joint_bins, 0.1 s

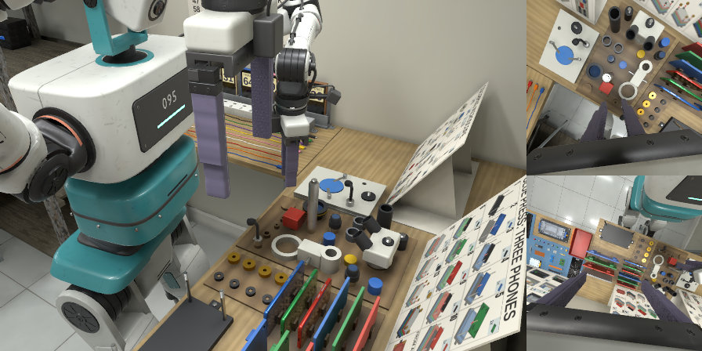R joints 157 35 -125 88 -39 103 -137, 383 -217 1256, 0 0 -100, 0 100 0, 128. L joints 111 40 -101 125 106 -86 -70, 339 142 989, -2 4 -100, 47 -88 -4, 33. Torso joints 367. Base. Camera 551 -603 1503, -29 78 -55, 94 33 -2

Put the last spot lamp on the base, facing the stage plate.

128 128 128 128 128 128 128 255 123 118 128 136 121 135 114 66 128 128 128 128
